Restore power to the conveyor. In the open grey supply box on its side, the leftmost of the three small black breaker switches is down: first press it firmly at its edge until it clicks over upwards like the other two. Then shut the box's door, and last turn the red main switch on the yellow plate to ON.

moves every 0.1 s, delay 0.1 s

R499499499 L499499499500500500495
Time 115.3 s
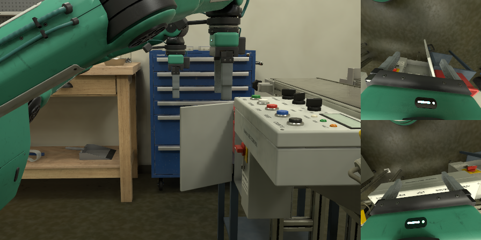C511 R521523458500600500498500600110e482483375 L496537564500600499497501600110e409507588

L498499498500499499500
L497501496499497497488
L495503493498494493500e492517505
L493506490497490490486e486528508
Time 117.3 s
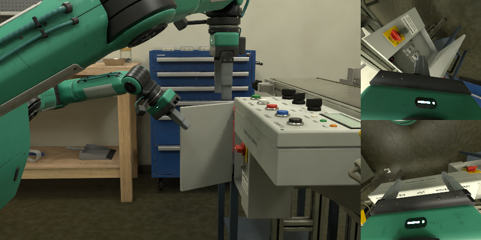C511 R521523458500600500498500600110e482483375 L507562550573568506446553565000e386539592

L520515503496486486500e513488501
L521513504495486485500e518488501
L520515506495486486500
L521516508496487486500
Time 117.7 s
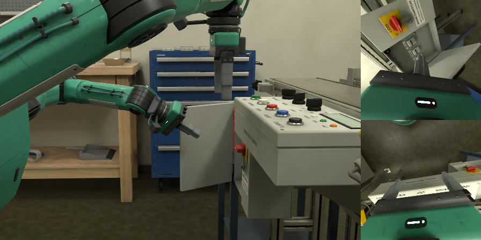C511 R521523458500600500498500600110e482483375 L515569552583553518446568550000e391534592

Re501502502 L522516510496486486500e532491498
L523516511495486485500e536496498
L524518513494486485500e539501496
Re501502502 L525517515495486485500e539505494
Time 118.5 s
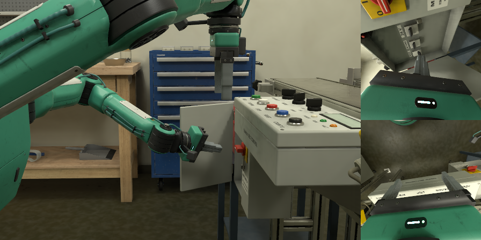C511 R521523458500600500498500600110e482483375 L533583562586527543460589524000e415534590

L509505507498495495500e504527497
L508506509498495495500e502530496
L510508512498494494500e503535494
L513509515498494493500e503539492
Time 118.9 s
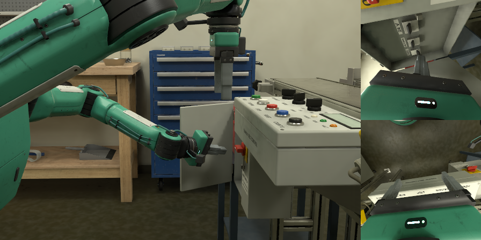C511 R521523458500600500498500600110e482483375 L537586565584522549465592519000e416544589

L514510517498493493500e503543489
L512510517499493493500e503541488
L510508514499494494500e503535488
L507505510499496495500e503526490
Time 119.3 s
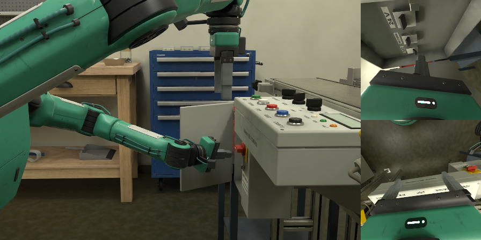C511 R521523458500600500498500600110e482483375 L543591572581516557472595513000e417561585

L503501505
hold
hold
hold
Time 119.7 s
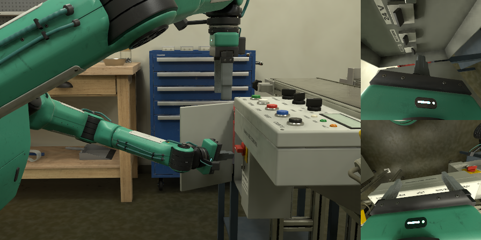C511 R521523458500600500498500600110e482483375 L544592575580514558475596512000e418567582

hold
hold
L499498498
L499497498
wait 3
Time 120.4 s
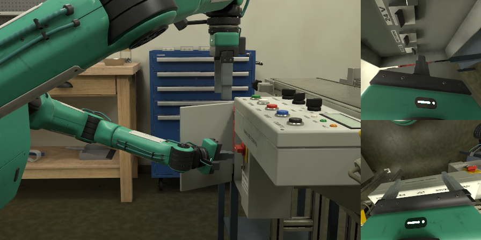C511 R521523458500600500498500600110e482483375 L544592574580514558475596512000e418567582

L504499504
L509499508e504509495
L514500512e506514492
L517501515e507518490
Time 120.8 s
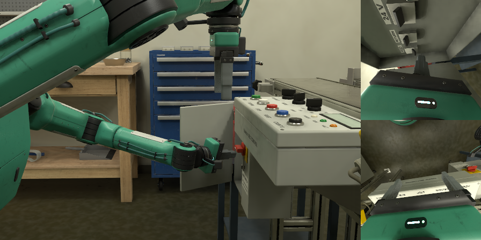C511 R521523458500600500498500600110e482483375 L547592576580514558475596511000e418568582

L519500518e509518489
L517500516e509517489
L511495511e507512492
L505490505e503507495
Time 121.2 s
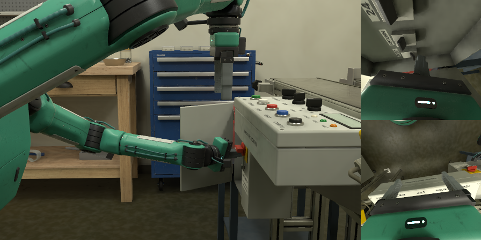C511 R521523458500600500498500600110e482483375 L554593583580514558475596511000e421575578

L500487501500500500500e501504498
L498486500e500502499
L498485500e500503499
L499484500e501503498
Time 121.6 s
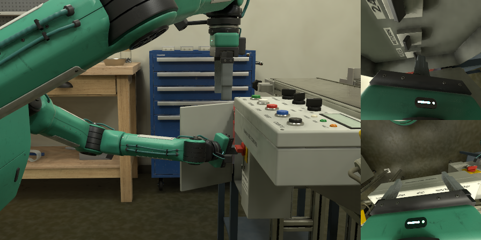C511 R521523458500600500498500600110e482483375 L555589584580515558474596511000e421577577

Le502503497
L500496500
hold
L499498499
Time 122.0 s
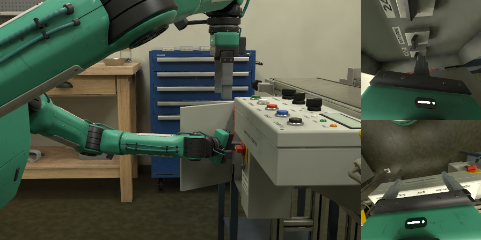C511 R521523458500600500498500600110e482483375 L555586584580514558475596511000e421577577

L498498498
L493497494e497507498
L486496489e491513496
L475493480e482519495
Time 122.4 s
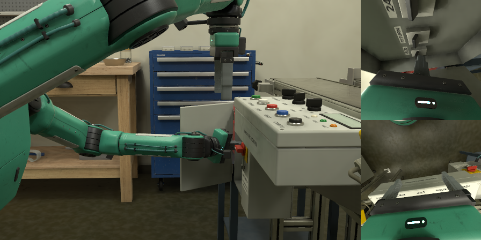C511 R521523458500600500498500600110e482483375 L553586583580514558475596511000e420578577

L464488474500501499500e474523493
L457483472499502498500e467523493
L454479473499503497500e464518495
L453476475498505497500e461510499
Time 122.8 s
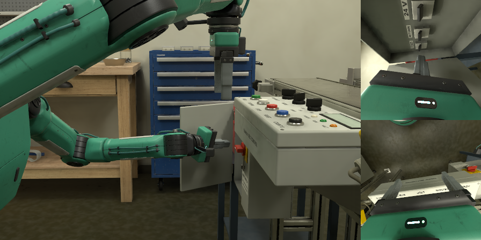C511 R521523458500600500498500600110e482483375 L538581573582514556477597511000e409586575

L452476477498507497500e456508499
L451477481498510497500e448498503
L450480483498513497500e440499498
L449482485498516497500e433505488
